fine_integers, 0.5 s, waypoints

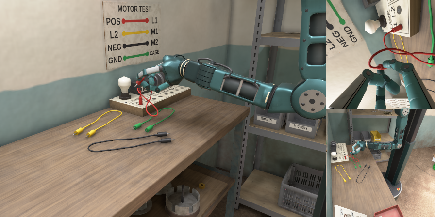R 510 -142 148, 93 -8 -35, -13 83 -54, 21, tips 0 29 105, 12 7 150, -11 6 150. Base. Camera 206 673 359, 26 -90 -34, -96 -28 1
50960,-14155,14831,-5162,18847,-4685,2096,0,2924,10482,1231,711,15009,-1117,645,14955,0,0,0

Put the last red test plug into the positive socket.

47656,-21800,14976,-10417,19288,-8565,637,0,2915,10489,-634,-369,13756,655,-439,13690,-5,0,-3
